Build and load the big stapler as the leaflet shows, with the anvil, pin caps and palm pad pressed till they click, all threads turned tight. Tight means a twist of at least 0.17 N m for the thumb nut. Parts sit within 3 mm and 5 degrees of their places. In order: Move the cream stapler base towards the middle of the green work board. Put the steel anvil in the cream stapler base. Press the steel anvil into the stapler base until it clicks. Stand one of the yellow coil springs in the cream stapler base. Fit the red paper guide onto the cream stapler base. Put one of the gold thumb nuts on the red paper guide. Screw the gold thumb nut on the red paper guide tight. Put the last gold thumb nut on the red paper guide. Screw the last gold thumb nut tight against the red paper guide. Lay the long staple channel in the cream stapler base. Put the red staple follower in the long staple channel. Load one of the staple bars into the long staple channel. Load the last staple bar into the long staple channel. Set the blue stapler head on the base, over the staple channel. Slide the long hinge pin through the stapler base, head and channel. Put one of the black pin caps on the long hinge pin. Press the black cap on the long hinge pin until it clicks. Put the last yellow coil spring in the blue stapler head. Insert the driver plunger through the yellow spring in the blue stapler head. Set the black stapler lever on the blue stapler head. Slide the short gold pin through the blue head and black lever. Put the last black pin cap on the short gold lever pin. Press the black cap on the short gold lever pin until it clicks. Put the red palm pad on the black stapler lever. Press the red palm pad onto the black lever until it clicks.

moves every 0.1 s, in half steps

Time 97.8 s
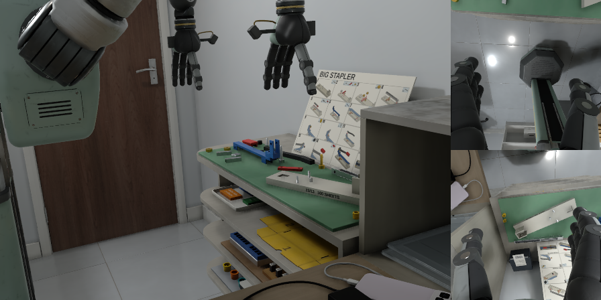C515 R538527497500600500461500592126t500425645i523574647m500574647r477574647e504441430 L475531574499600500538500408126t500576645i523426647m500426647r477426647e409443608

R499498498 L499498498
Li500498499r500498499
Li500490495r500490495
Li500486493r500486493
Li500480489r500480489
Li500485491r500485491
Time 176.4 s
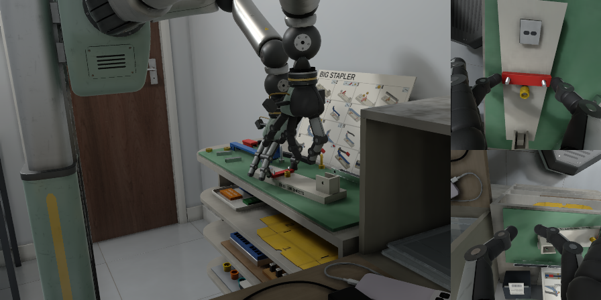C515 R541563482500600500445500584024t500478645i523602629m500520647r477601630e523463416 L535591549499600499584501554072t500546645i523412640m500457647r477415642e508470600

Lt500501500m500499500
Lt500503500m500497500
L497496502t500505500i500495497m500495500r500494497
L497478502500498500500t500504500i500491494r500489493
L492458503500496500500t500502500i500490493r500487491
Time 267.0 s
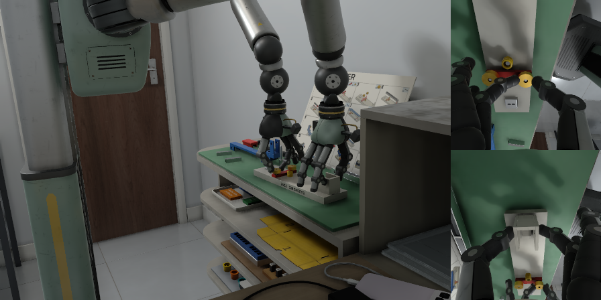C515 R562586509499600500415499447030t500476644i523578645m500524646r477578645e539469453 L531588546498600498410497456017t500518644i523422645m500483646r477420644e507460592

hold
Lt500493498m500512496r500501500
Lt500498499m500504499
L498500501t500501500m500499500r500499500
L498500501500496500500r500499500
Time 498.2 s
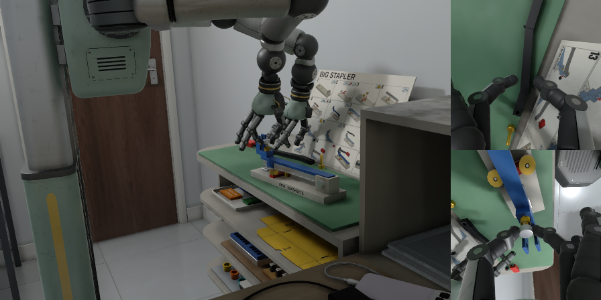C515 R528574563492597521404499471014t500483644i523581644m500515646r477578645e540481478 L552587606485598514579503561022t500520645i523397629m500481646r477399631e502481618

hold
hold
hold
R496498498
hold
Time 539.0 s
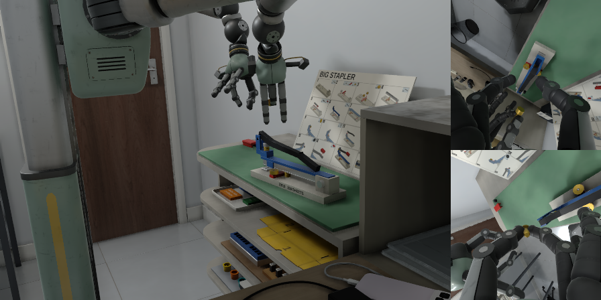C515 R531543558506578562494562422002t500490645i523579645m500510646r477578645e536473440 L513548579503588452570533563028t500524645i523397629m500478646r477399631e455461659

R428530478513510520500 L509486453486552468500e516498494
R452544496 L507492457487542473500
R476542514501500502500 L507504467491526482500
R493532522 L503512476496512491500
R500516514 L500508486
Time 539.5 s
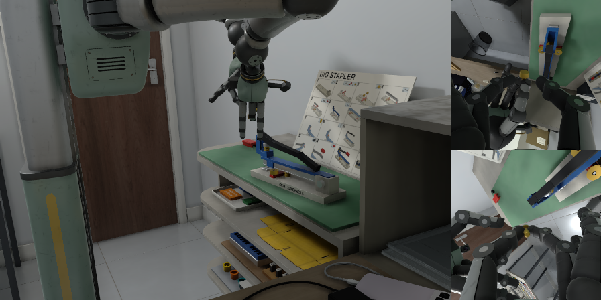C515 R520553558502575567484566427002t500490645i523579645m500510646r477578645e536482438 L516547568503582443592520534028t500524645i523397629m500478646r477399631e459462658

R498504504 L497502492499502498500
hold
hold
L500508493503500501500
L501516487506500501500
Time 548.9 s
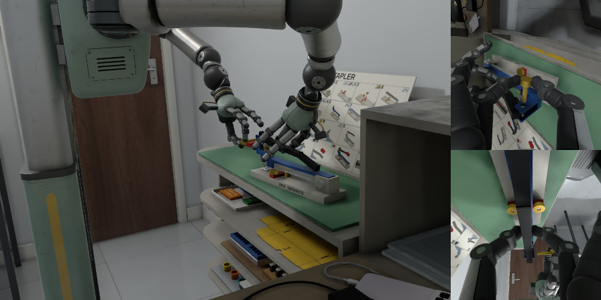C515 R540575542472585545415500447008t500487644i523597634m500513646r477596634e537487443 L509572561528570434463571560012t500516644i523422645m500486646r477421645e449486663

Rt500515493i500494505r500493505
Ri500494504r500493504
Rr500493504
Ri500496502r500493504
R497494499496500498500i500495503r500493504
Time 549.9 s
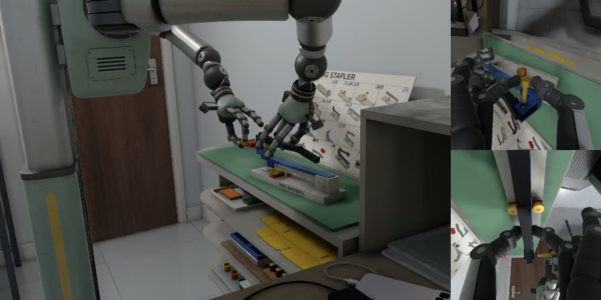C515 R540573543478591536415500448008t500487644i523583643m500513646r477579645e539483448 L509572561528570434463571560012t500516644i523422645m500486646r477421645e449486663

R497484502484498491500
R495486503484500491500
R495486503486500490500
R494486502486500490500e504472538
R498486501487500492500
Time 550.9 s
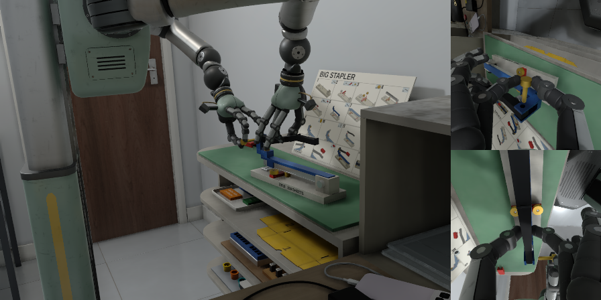C515 R539568544490598517415500447008t500487644i523583643m500513646r477578645e540474462 L509572561528570434463571560012t500516644i523422645m500486646r477421645e449486663

hold
hold
R496498501
R494498502
R496498501
hold
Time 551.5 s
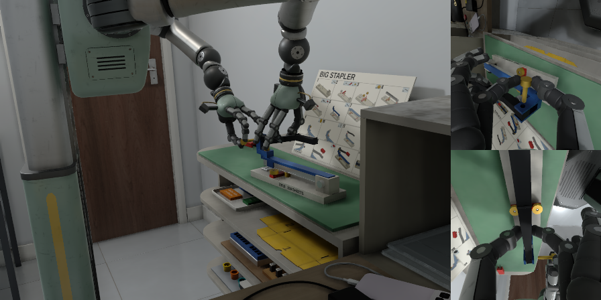C515 R539568544490598517415500447008t500487644i523583643m500513646r477578645e541474462 L509572561528570434463571560012t500516644i523422645m500486646r477421645e449486663

hold
hold
R498498497
Lm500518493r500501500
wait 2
L502498499500498500500
L504498499
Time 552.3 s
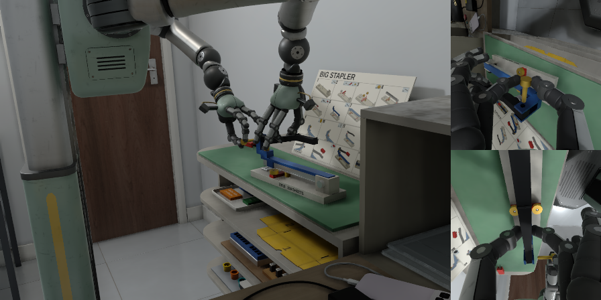C515 R539568544490598517415500447008t500487644i523583643m500513646r477579645e540474462 L510571561528570434462571560012t500516644i523422645m500486646r477423645e449486663

L504498499500498500500
L502498499502498499500
hold
L499496498500498500500
hold
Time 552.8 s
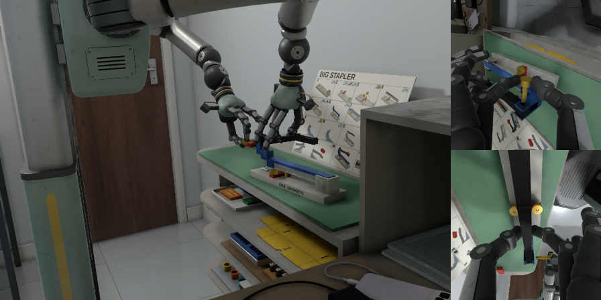C515 R539568544490598517415500447008t500487644i523583643m500513646r477578645e540474462 L510571561529570435462571559012t500516644i523422645m500486646r477423645e450486663

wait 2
L499500498
L501500497
L502500499
L503498501
L504498502
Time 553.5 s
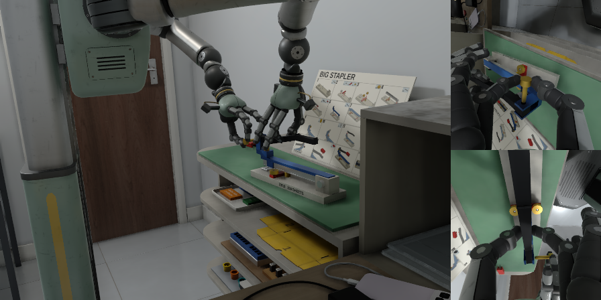C515 R539568544490598517415500447008t500487644i523583643m500513646r477578645e540474462 L511571561530570435461571559012t500516644i523422645m500486646r477423645e450486663

L504498502
L506498501
L507498503
L507498503m500519491
L505498504e508494497
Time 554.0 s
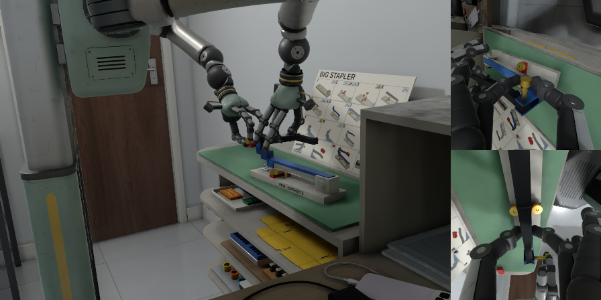C515 R539568544490598517415500447008t500487644i523583643m500513646r477579645e540474462 L513571563530570435461571559012t500516644i523422645m500486646r477423645e450486663

L504498502
L506498501
L507498503
L507498503
L505498504
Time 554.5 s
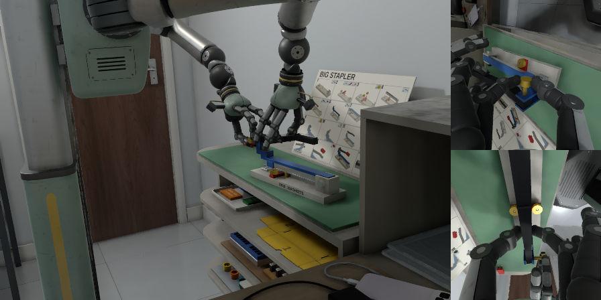C515 R539568544490598517415500447008t500487644i523583643m500513646r477579645e540474462 L515571564530570435461571559012t500516644i523422645m500486646r477423645e451485663

L504498502
L507498503
L507500503
hold
L499498498
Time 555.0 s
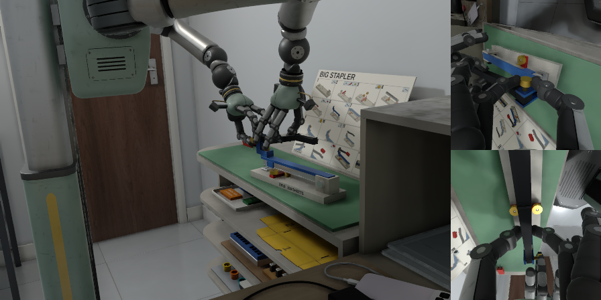C515 R539568544490598517415500447008t500487644i523583643m500513646r477578645e540474462 L517572565530570435461571559012t500516644i523422645m500486646r477423645e451485663

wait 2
Rt500511495i500499500m500481491 Lt500491496m500514494
R499498498500502500500t500504499m500493498 Lt500497499m500505498
Rt500499500i500501500m500501500 Lt500501500m500499500
Ri500501500
Rt500499500 Lt500501500
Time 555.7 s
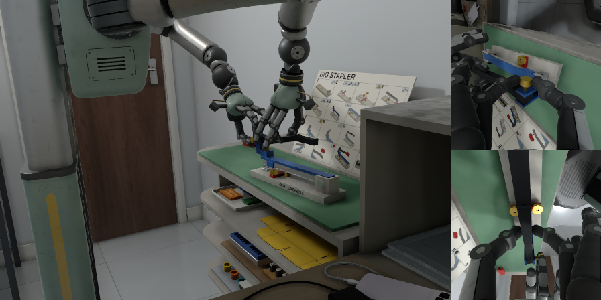C515 R539568544490598517415500448012t500486645i523583643m500515647r477578645e540474462 L517571565530570435461571559015t500517644i523422645m500484647r477423645e451485663

Rm500500499 Lt500501500m500499500
Rt500497499m500502499 Lt500503500m500497500
Rt500496499m500504499 Lt500506500i500492496m500494500r500492496
Rm500504500 Li500486493r500484491
R498496497t500497500i500509494m500502501r500511494 Li500486492r500483491
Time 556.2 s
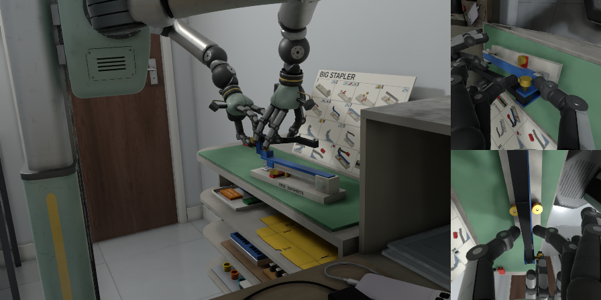C515 R539568544490598517415500448018t500482644i523583644m500518645r477578645e540474462 L517571565530570435461571559025t500522645i523415642m500479647r477416642e451485663

R498478497t500497501i500510493r500514492 Li500487491r500487492
R498458497i500511493r500516490 L499498498501500497500i500488491r500490492
R497432492i500512491r500513491 Lr500495496
R498416482499500498500i500510492r500510493 L496500498500500500500i500494495
R501416451496506498500i500505496r500507494e485440459
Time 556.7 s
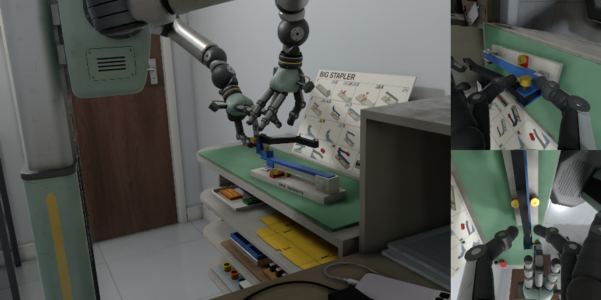C515 R539557543490598517415500448021t500480645i523597634m500519646r477597634e539467459 L517571565530570435462571559028t500524645i523400631m500478647r477402634e451485663

R499428419494512499500e475430437 Lr500496496
R500450399490522499500i500504496r500501499e470436426
R501470389487530499500r500504496e468452430 L497496499
R500486387487534499500i500502498r500504496e464460428 L488486511
R501496389486534497500e465470432 L477478527503500501500r500498498
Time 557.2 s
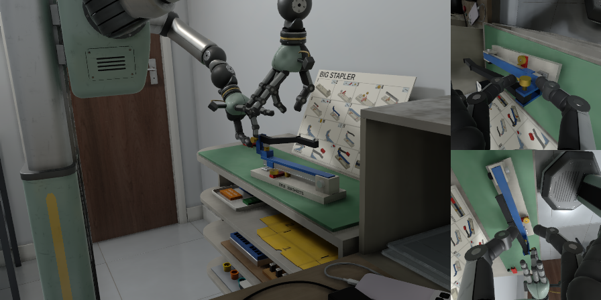C515 R540543517495599510405498468021t500480645i523602630m500519646r477600632e531451439 L516570566530570435462571559028t500524645i523398629m500478647r477401632e449484663

R501502389485536496500r500502498e467484436 L459486551507500503500
R501510389487534494500e463484441 L447504571512502504500
R501530396489528495500r500502498e467502440 L455514592518504505500
R502548405492522496500e477526443 L474516609523504509500r500497498
R501564430e490540459 L498518616526504509500
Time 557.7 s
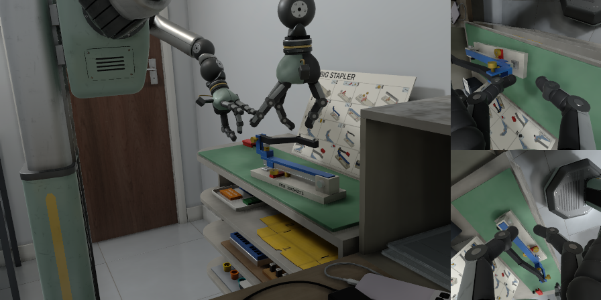C515 R540547491500600501400500494021t500480645i523603629m500519646r477598633e522451421 L506571584527577443461563567028t500524645i523398629m500478647r477402633e431481667

R502570456r500505496e501546476 L515518620528504510500r500496496
R501560480498500501500e510542493 L520516621531504511500r500497497
R500540493r500504496e510526501 L521514618531504511500
R497520499r500503497 L521514618529506512500
Rr500503497 L524514619532506512500
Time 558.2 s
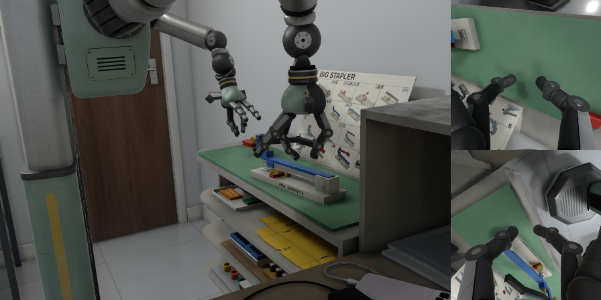C515 R541563482500600500400500497021t500480645i523602629m500519646r477599632e523460418 L510577620516593466459538583028t500524645i523398629m500478647r477398629e434477667

L533512615532506512500
L544512610529504512500
L555510605527504511500
Rr500504496 L562508600526504509500
L559510586520504508500
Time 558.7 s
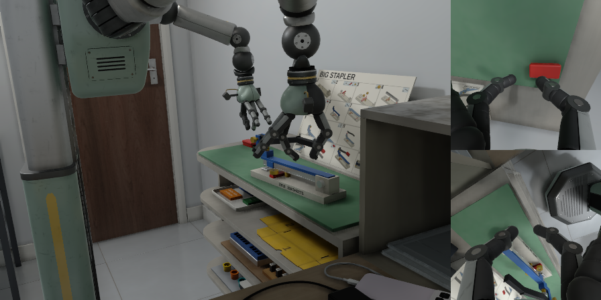C515 R541563482500600499400500497021t500480645i523602629m500519646r477600631e523460418 L522580650504599489460512591028t500524645i523398629m500478647r477398629e452474662

L550514568515504504500e573512468
L528524539511502502500e544530480
L509532513e523530492
L499522503
hold
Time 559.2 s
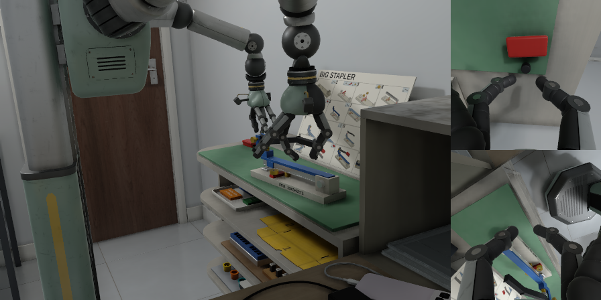C515 R541563482500600499400500497021t500480645i523602629m500519646r477600631e523460418 L529587661501600496461504592028t500524645i523398629m500478647r477398629e462479658

L499498498
hold
L499500498
L496508498
L494520494
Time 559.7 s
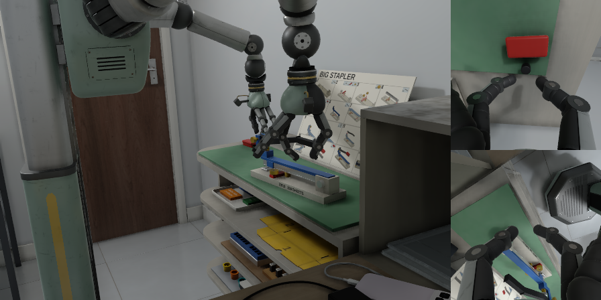C515 R541563482500600500400500497021t500480645i523602629m500519646r477600631e523460418 L529588660501600497461504592028t500524645i523398629m500478647r477398629e462479658

L494528494
L497532495
L498528497
L499522498
L499510498
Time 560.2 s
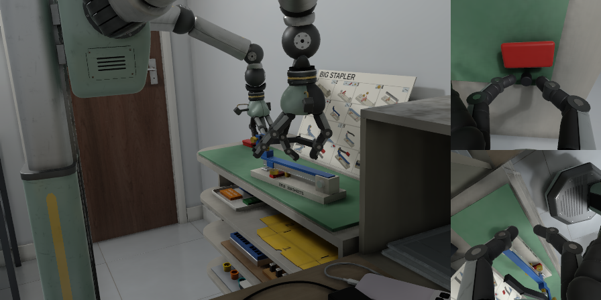C515 R541563482500600499400500497021t500480645i523602629m500519646r477600631e523460418 L528596660501600497461504592028t500524645i523398629m500478647r477398629e464483657

L497502499
hold
hold
L499500498
L499502498
hold
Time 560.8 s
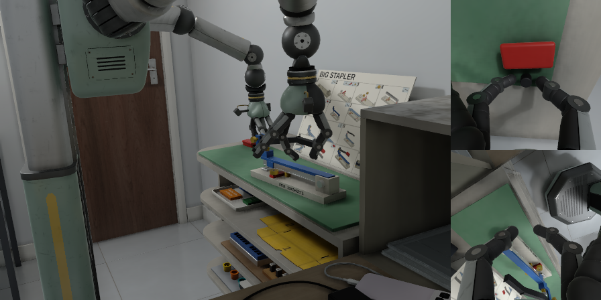C515 R541563482500600499400500497021t500480645i523602629m500519646r477600631e523460418 L528596660502600497461504592028t500524644i523398629m500478647r477398629e464484657

hold
Lt500500501
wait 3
L497498499t500499500m500501500
L498496501t500496500m500504500
Lt500492500m500508500
L499496498t500490500m500510500
Lt500497499m500504499
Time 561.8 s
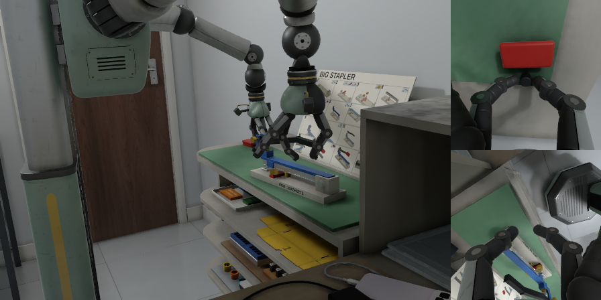C515 R541563482500600499400500497021t500480645i523602629m500519646r477600631e523460418 L528596660501600497461504592019t500519645i523398629m500483647r477398629e464484657

Lt500494498i500503502m500509497r500503503
Lt500491496i500505504m500515493r500506505
Lt500490496i500506505m500516493
Lt500489496i500506505r500506505
Li500506505r500506505
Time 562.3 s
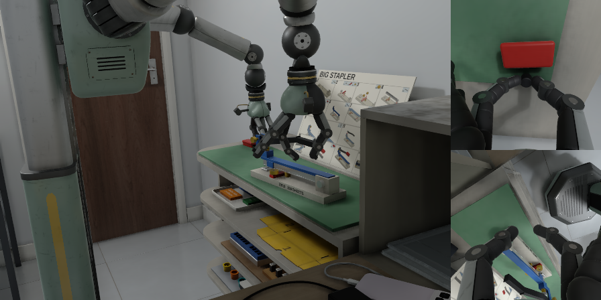C515 R541563482500600499400500497021t500480645i523602629m500519646r477600631e523460418 L528596660502600497461504592012t500516645i523403633m500486646r477403634e464484657

Li500507504r500507505
Li500507504r500507505
R498496501t500498500m500502500 Li500507504
R498486511t500496500m500504500 Li500505503m500515494r500505503
R497476528503498501500 Li500505503r500503502
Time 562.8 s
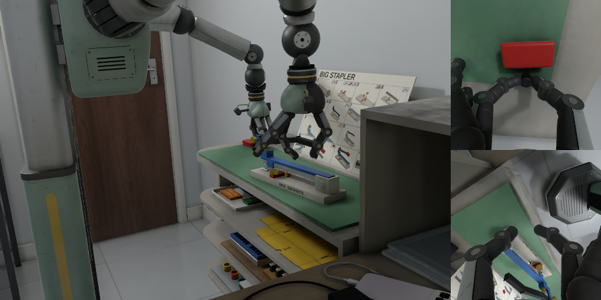C515 R541561483500600500400500497024t500478645i523602629m500520646r477600631e523459419 L528596660502600497461504592012t500516645i523413640m500486646r477412640e464484657

R495474554505496504500 Li500505503
R497474579508494504500 Li500505503r500502501
R497474596509492506500e533482567 Li500505503r500501500
R496472606512492507500e530484571 Li500505503
R494472607514490507500e526490564 Lr500502501
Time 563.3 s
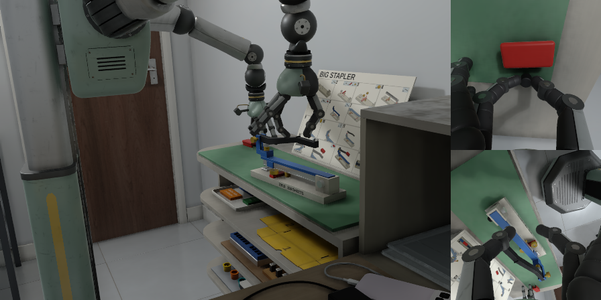C515 R540554505496600507400496491029t500476645i523602629m500523647r477600631e530455433 L528596660501600497461504592012t500516645i523420644m500486646r477415642e464484657

R493472608516488509500e525498563 Li500502501r500504502
R494472607517486508500e522498565
R494472607517486508500e519500564
R494472607517488508500e517502565 Lr500502501
R496472606517490508500e515506567
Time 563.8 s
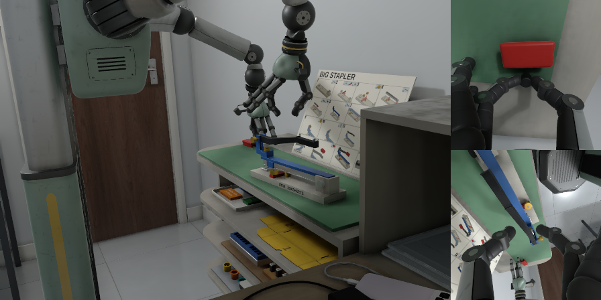C515 R539547536486597520403491479029t500476645i523602629m500523647r477600631e535454451 L528596660502600497461504592012t500516645i523423645m500486646r477419644e463484658

R496474606516490506500e512506569
R495474604515490504500e509504571
R494476595512492504500
R494482578509494503500
R494500552
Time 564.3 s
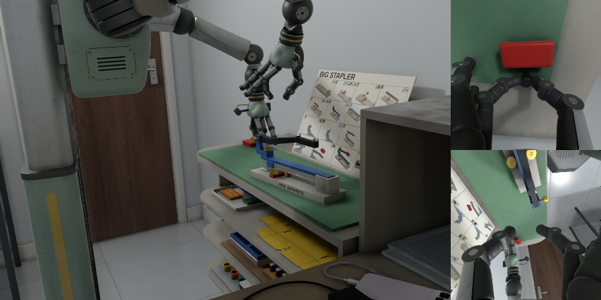C515 R537541563479593529405489469029t500476645i523602629m500523647r477600631e537455469 L528596660502600497461504592012t500516645i523423645m500486646r477420644e463484658

R494514528503500501500
R494512509
R497504499 L499494498
R498498497502500499500 L499476498
L498454497
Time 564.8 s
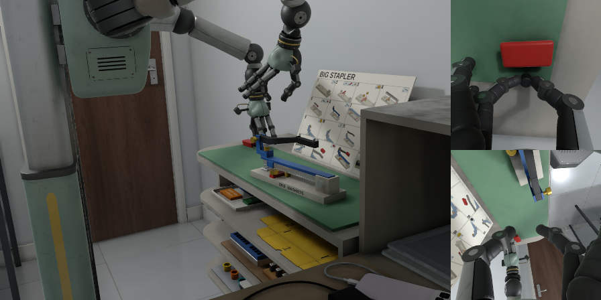C515 R537543567479593530406489469029t500476645i523602629m500523647r477600631e537456472 L528594660501600497461504592012t500516645i523423645m500486646r477420644e463483658

L499430491
L498414482500502500500e489456505
L499416455497512499500
L501430430496526501500
L502450424493542497500
